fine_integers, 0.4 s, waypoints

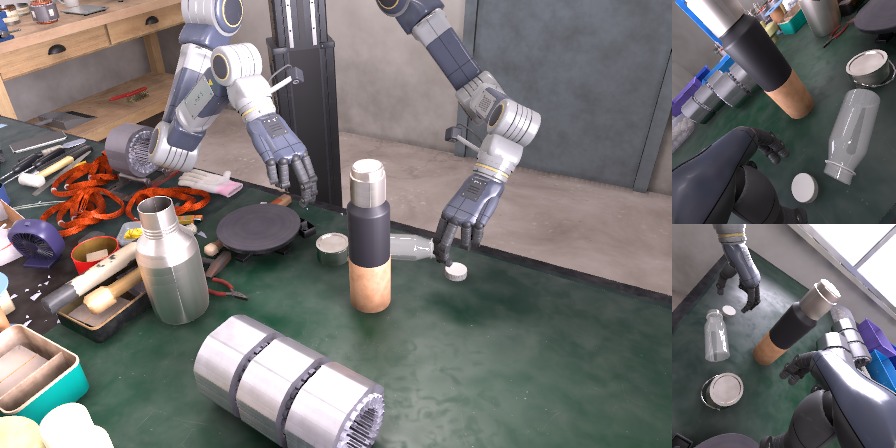R 459 -130 166, 0 0 -100, 91 42 0, 73, tips 15 3 124, 24 91 125, 6 91 125, -10 40 66, -22 39 59. L 584 140 61, 1 -1 -100, -51 86 -1, 64, tips 15 -7 125, 24 -86 125, 6 -86 125, -10 -40 66, -22 -39 59. Camera 1317 -234 646, -82 17 -55, 24 97 -5
45936,-13043,16553,16909,26467,-6,7288,1460,296,12426,2399,9072,12520,612,9096,12529,-988,4009,6576,-2170,3897,5938,58395,14049,6057,-8248,30285,-153,6379,1530,-740,12465,2390,-8610,12542,594,-8629,12533,-970,-4017,6559,-2170,-3914,5927

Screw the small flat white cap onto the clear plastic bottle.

45933,-13052,16558,16909,26467,-4,7307,1463,276,12423,2397,9090,12519,608,9114,12530,-993,4018,6500,-2149,3900,5947,58472,14065,2534,-8239,30263,-18,5776,1531,-1090,12465,2390,-8310,12542,594,-8329,12533,-974,-4014,6559,-2156,-3914,5914
